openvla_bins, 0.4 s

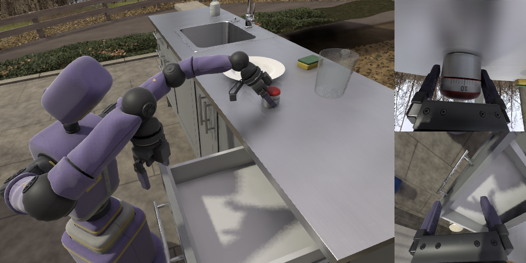R -94 91 578, 7 80 60, 45 -56 69, 68. L 259 -118 889, 70 61 38, 10 -61 79, 68. Camera 1398, -7 -80 -60

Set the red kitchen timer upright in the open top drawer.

128 128 128 128 128 128 255 128 128 128 128 128 128 105
